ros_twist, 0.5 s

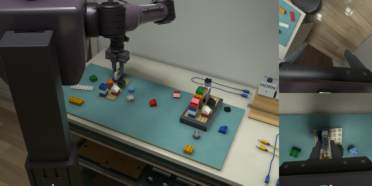R 475 -233 70, 0 0 -100, -44 -90 0, 27. L 432 353 456, 0 0 -100, 0 100 0, 110. Base. Camera -922 -262 991, 80 -5 -60, -5 -100 1

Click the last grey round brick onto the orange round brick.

right_twist: {linear: {x: -0.050, y: -0.038, z: 0.091}, angular: {x: 0.00, y: 0.00, z: 0.00}}
right_gripper: {position: 0.044}
left_twist: {linear: {x: 0.000, y: 0.000, z: 0.000}, angular: {x: 0.00, y: 0.00, z: 0.00}}
left_gripper: {position: 0.110}
cmd_vel: {linear: {x: 0.000, y: 0.000}, angular: {z: 0.000}}
